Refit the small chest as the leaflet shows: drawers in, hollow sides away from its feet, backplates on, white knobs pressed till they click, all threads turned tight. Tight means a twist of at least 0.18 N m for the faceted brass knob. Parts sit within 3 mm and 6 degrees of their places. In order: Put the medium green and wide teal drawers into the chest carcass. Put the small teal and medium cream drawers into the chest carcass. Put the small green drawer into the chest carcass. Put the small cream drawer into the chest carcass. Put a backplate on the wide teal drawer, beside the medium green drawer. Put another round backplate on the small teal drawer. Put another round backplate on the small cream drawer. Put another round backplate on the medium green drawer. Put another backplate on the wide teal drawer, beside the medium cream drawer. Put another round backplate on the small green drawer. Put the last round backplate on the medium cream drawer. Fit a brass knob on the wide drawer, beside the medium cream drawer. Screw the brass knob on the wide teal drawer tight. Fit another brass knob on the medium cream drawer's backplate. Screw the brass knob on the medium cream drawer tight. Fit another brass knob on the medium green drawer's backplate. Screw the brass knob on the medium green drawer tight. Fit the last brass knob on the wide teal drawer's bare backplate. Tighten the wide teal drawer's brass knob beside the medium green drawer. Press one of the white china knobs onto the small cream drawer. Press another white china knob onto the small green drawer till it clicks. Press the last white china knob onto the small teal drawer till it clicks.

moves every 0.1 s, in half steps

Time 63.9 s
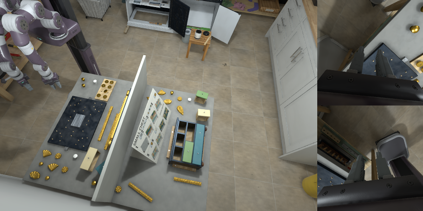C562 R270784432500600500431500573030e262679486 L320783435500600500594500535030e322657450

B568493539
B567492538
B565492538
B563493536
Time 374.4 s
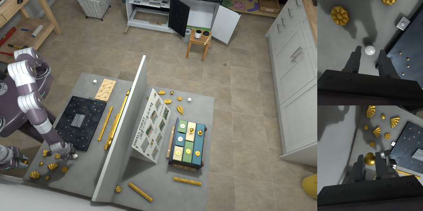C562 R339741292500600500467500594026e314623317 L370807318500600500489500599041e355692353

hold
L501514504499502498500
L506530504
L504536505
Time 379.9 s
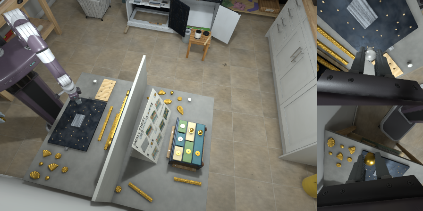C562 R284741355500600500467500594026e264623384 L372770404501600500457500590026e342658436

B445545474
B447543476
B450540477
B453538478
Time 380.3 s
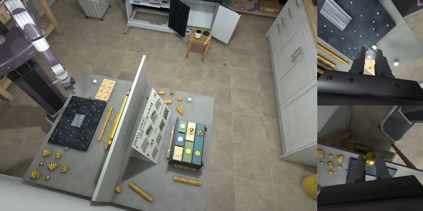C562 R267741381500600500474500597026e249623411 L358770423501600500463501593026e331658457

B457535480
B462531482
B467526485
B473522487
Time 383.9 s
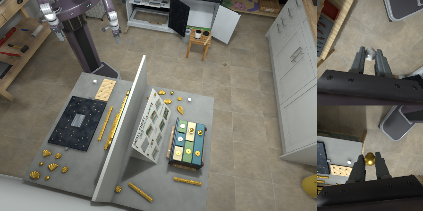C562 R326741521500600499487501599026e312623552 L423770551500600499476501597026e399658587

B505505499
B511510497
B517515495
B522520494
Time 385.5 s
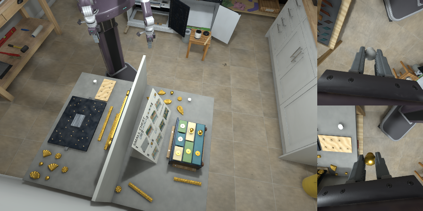C562 R396741518500600500497500600026e385623551 L495770538500600500486500599026e475658577

B556550486
B554549487
B553547487
B551545488
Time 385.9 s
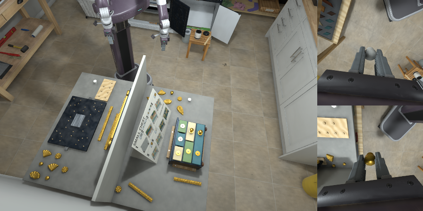C562 R423741515500600500501500600026e413623549 L523770531500600500490500599026e505658571

B548543488
B545541489
B541538490
B538534491
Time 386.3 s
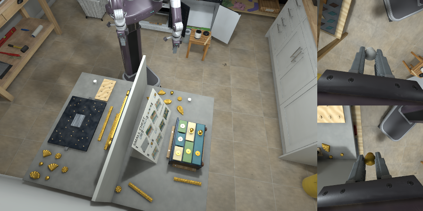C562 R445741512500600500504500600026e437623546 L545770524500600500493500600026e529658565

B534530491
B529526493
B523522494
B519517495
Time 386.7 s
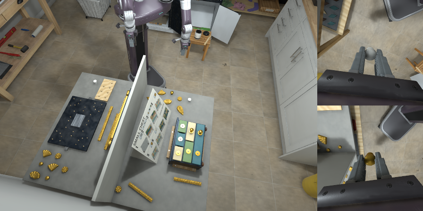C562 R460741509499600500506500600026e452623544 L560770520500600500495500600026e544658561

B514512496
B508507498
B503503500
B504503500
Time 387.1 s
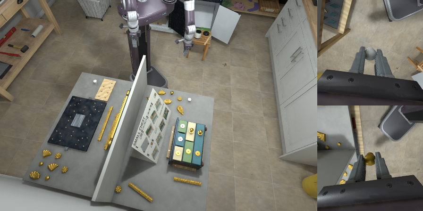C562 R464741508499600500507500600026e457623543 L565770518500600500496500600026e549658559

B509508499
B516514497
B522518497
B529523496
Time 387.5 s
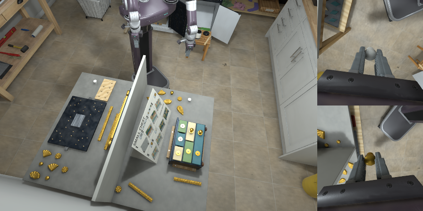C562 R470741507500600500508500600026e464623541 L571770516501600499496501600026e557658557

B535528496
B539532495
B543535494
B547539493
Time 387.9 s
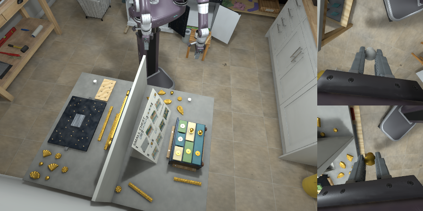C562 R489741502500600500509500600026e483623536 L590770510500600500498500600026e576658551

B550541493
B553543493
B556545493
B557547493
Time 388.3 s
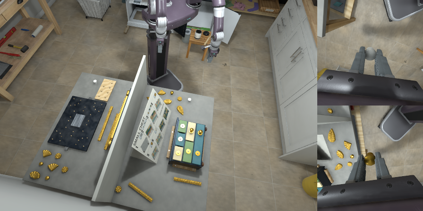C562 R514741495500600500511500599026e509623529 L615770500500600500500500600026e602658542

B557547493
B557546492
B557546492
B555544493
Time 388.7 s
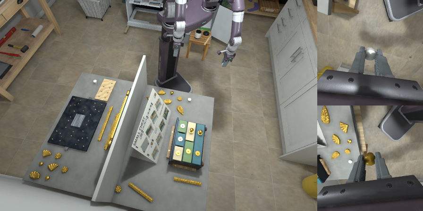C562 R542741486500600500513500599026e537623521 L643770490500600500502500600026e631658532

B553543493
B549540493
B546537494
B542534495
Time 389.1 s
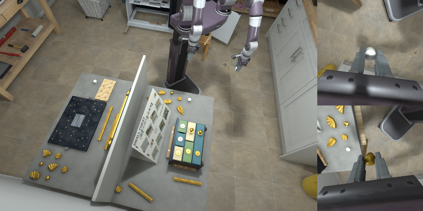C562 R566741478499600500515500599026e562623513 L667770480500600500504500600026e655658522

B537530495
B531526496
B526521497
B520516497
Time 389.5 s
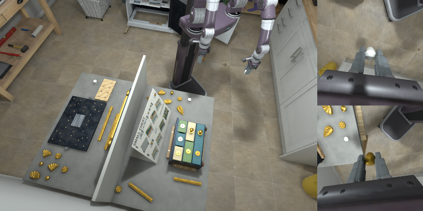C562 R582741473499600500516500599026e578623508 L683770473500600500505500600026e672658516

B514511498
B507506499
B504504499
B506505497
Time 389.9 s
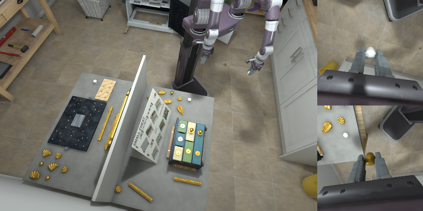C562 R586741471500600500517500599026e583623506 L687770471500600500506500600026e676658514

B513509493
B522515489
B530520486
B536525483
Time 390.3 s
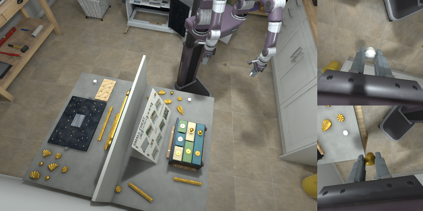C562 R592741469500600499520501598026e590623503 L693770466501600499509501600026e684658508

B542529480
B547533477
B552535475
B555537473
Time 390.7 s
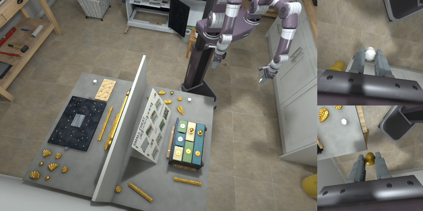C562 R607741460500600500526500597026e607623494 L708770450500600499515500599026e701658493

B558539471
B559540471
B560540471
B560540471
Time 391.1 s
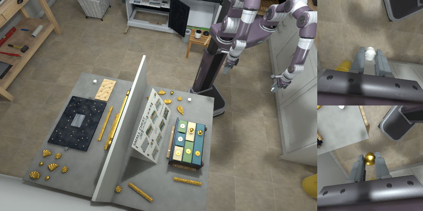C562 R625741448500600500534500594026e628623482 L725770430500600500523500597026e721658473

B559539472
B556538473
B552535475
B548533477
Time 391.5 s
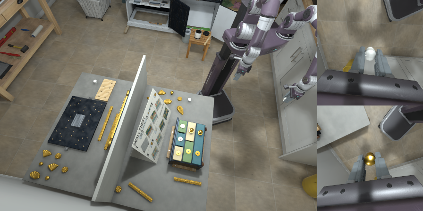C562 R642741434499600500541500591026e647623469 L739770408500600500531500595026e739658452

B542529479
B536525482
B529520485
B523516489
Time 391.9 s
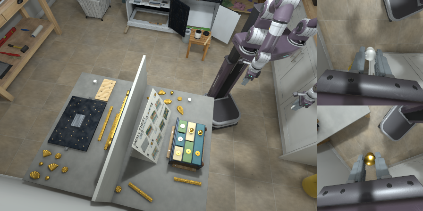C562 R652741425499600500546500589026e659623460 L748770394500600500536500593026e750658438

B515511493
B508505497
B505500497
B509498492
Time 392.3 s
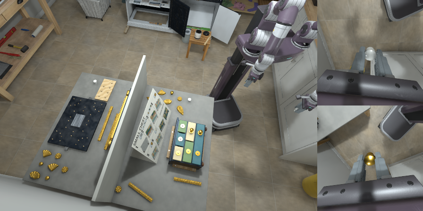C562 R654741422499600500548500588026e662623457 L750770390500600499537501593026e753658434

B518497485
B528496477
B537494471
B544492465
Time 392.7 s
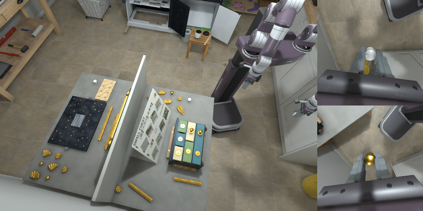C562 R649741416500600499553501585026e659623449 L743770378500600499543501590026e749658420

B550491460
B555490455
B560488451
B563487449
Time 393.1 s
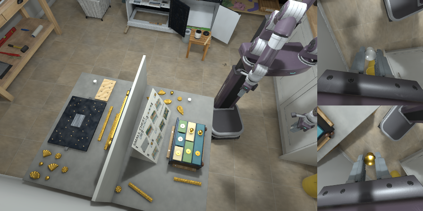C562 R639741401499600500563500577026e653623432 L727770351500600499554501584026e738658393

B565487448
B565487447
B564487447
B562488450
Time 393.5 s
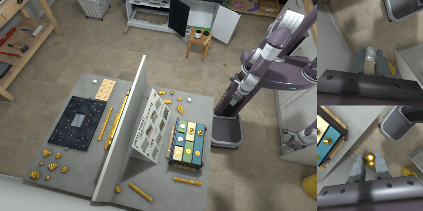C562 R624741384500600500574500567026e642623414 L703770322500600500566500575026e720658362

B558489453
B553490457
B547492461
B541493467
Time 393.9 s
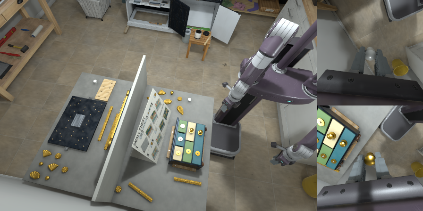C562 R609741374500600500582500557026e632623401 L679770301500600500576500566026e702658339

B533494473
B524496480
B515498488
hold
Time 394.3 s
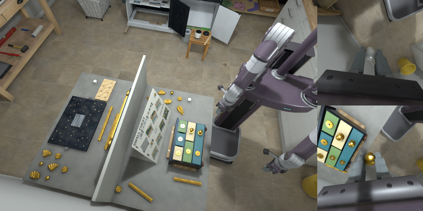C562 R601741369500600500586500551026e626623395 L667770292500600500579500561026e693658329

hold
hold
hold
hold
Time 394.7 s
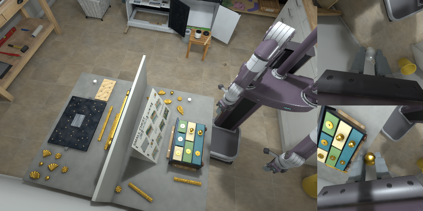C562 R602741370499600500586501551026e626623395 L668770293500600499579501561026e692658329

hold
hold
hold
hold
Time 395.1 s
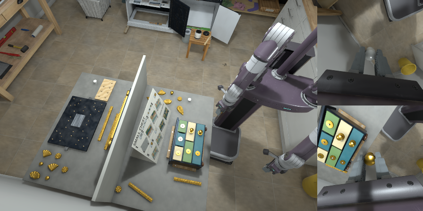C562 R601741369500600500586500551026e626623394 L667770292500600500579500561026e692658328

hold
hold
R494504477500486500500e484504478
R484512455500472500500e470510455 Le500500500
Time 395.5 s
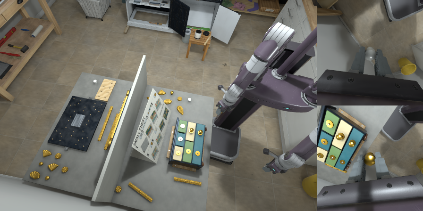C562 R601741368500600500584500554026e625623393 L668770293500600499579500561026e692658328

R475528435500460500500
R468544426498452501500
R461550425498448501500
R458550428498448501500
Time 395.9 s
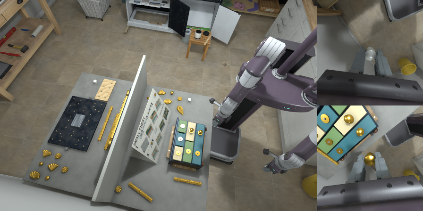C562 R594750353500600501562499578026e616631379 L667770292500600499579500561026e692658328

R449546431499446503500
R442544436499444503500
R433540441499442503500
R426536445498440501500
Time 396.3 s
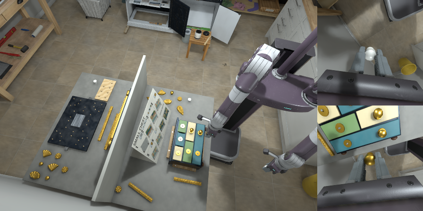C562 R582759339500600501527499596026e606643368 L667770292500600499579501561026e692658329

R421536449498434501500
R422540451499430503500
R427546453497426503500
R434552455499424503500
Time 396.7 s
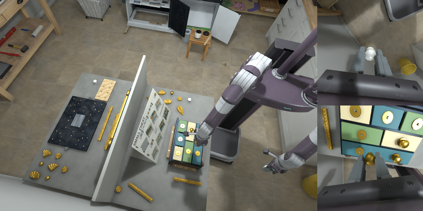C562 R566768328501600501477500597026e596657361 L667770292500600499579501561026e692658329

R448554467499438503500
R467548478499456503500
R486528490497476503500
R497508499
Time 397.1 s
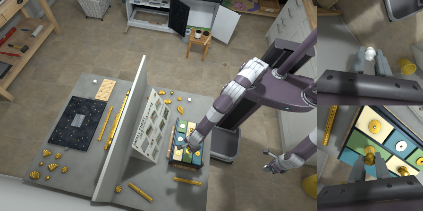C562 R558778323500600500446500584026e591670358 L667770292500600499579500561026e692658329

hold
R503498501500500500500
R503498501
R503500501
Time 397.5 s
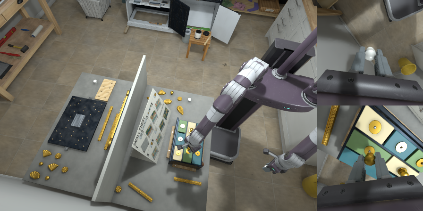C562 R558778323500600500446500584026e591670358 L667770293500600499579500561026e692658328

R506508500
R509520501501500497500
R510526503
R508526504
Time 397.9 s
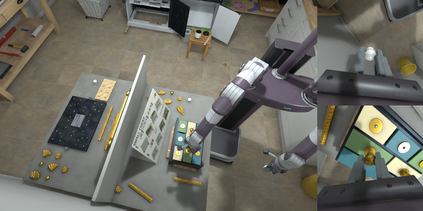C562 R559782323501600500446500584026e591673357 L667770293500600499579500561026e692658329

R505520502500500500500
R504512501
R503510501
R503510501
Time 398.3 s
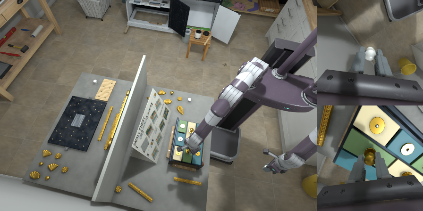C562 R559786323501600501446500584026e591677357 L667770293500600499579500561026e692658329

R503510501
R503508501500508500500
R503506501500546500500
R503506501500588500500
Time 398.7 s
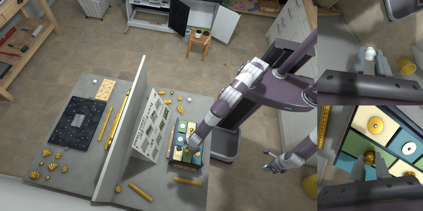C562 R559788323501600500457500590026e590678356 L668770293500600499579500561026e692658328

R503506501499612498500
R503506501499616498500
R503506501499616498500
R503506501498616501500
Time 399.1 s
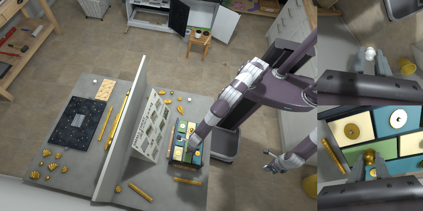C562 R559788323501600500526500597026e590678357 L668770293500600499579500561026e692658328

R503506501498618501500
R503506501499616498500
R503506501499616498500
R503506501497618499500
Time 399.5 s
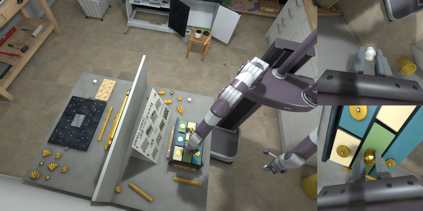C562 R559788322500600499593500536026e590678357 L667770293500600499579500561026e692658328

R503506501497616499500
R503506501499616498500
R503504503499616498500
R503504503499618498500
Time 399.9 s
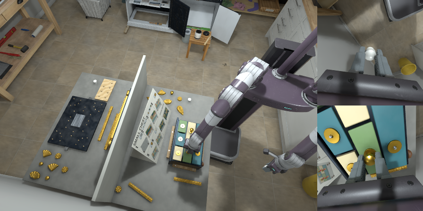C562 R559788322499600499589501455026e591677356 L667770293500600499579500561026e692658328

R503504503499616498500
R503504503497616499500
R503504503497616499500
R503504503497618499500
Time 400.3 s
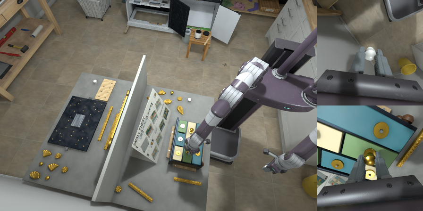C562 R559788323498600500527500404026e591677356 L667770293500600499579500561026e692658328

R503504503499616498500
R503504503499616498500
R503504503497618499500
R503504501497618499500
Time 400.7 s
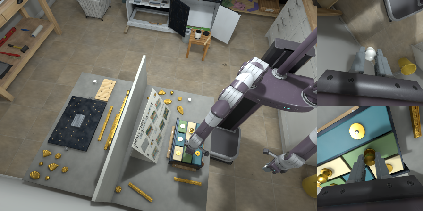C562 R559788323499600501446500416026e591678356 L667770293500600499579500561026e692658328

R503504501497616499500
R503504501500616500500
R503504501500616500500
R503504501498616501500
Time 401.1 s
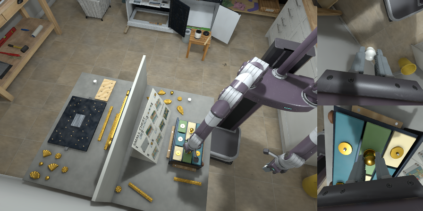C562 R559788323500600502401500483026e591678356 L667770293500600499579500561026e692658328

R503504501498618501500
R503504501499610498500
R503504501499570498500
R503504501500528500500
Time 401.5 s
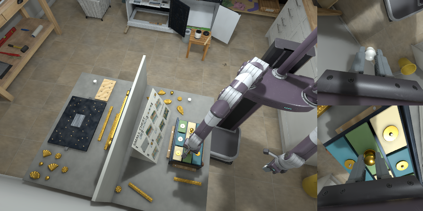C562 R559788323501600501414500551026e590679356 L667770293500600499579500561026e692658328

hold
hold
R503504501500500500510
hold
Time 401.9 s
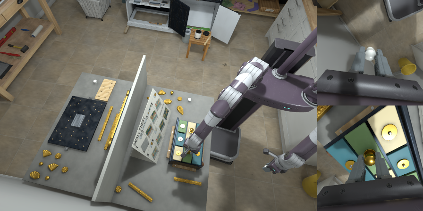C562 R559788323501600501416500554036e590679356 L667770293500600499579500561026e692658328

hold
hold
R503496503498496501500
R503494503498484501500
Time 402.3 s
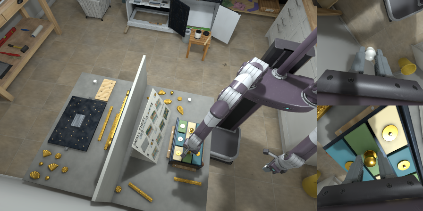C562 R559789323501600501415500553036e590679356 L667770292500600499579500561026e692658329

R503494503499466503500
R503496501499434503500
R504498501498406501500
R503498501500394500500
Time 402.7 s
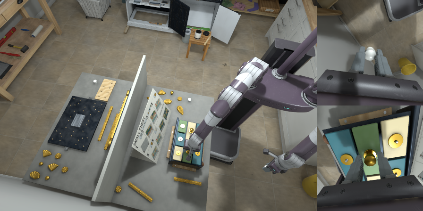C562 R559788323500600500401500511036e591678356 L667770292500600499579500561026e692658329

R503498501500392500500
R503498501501392502500
R503498501501392502500
R503498501500392500500
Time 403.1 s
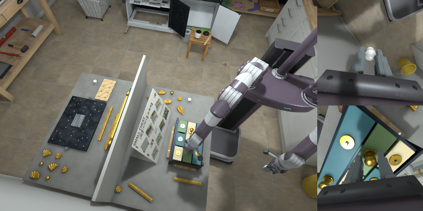C562 R559789323500600500421500438036e591678356 L667770293500600499579500561026e692658329

R503496501500390500500
R503496501500392500500
R503498501501392502500
R503498503501392502500
